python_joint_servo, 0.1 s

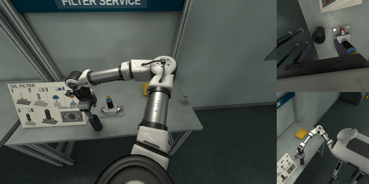R joints 27 107 -95 115 -76 79 -5, 623 225 169, 0 0 -100, 100 1 0, 71. Torso joints 671. Base. Head -5 44. Camera 252 -7 665, 71 -6 -70, -9 -100 0
arm.servo_j([0.472, 1.868, -1.652, 2.007, -1.331, 1.380, -0.082])
arm.gripper.move(0.071)
torso.move(0.671)
base.move(0.000, 0.000, 0.000)
head.move(-0.088, 0.775)

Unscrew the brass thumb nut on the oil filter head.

arm.servo_j([0.493, 1.909, -1.671, 1.971, -1.289, 1.357, 0.312])
arm.gripper.move(0.066)
head.move(-0.086, 0.774)
